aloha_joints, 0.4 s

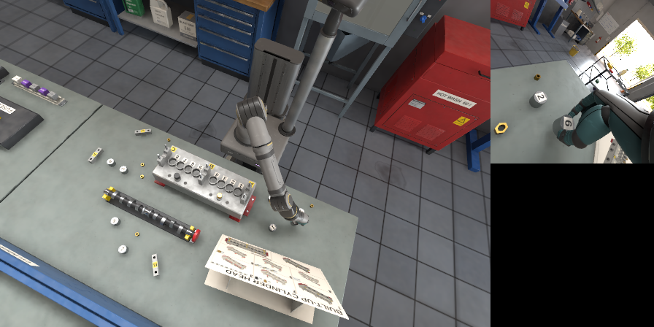R joints -6 36 37 101 23 34 -82, 367 352 66, 0 0 -100, -16 99 0, 14, tips 13 20 104, 13 57 105, 5 37 58. Torso joints 564. Base. Camera 720 178 990, -47 -12 -87, -41 90 10
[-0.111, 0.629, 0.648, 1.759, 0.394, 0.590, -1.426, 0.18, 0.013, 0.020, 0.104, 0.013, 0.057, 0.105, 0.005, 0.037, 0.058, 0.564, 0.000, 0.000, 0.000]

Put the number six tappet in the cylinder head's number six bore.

[0.229, 0.274, 0.751, 1.969, 0.582, 0.768, -1.522, 0.00, 0.014, 0.031, 0.101, 0.014, 0.046, 0.102, 0.005, 0.037, 0.054, 0.564, 0.000, 0.000, 0.000]
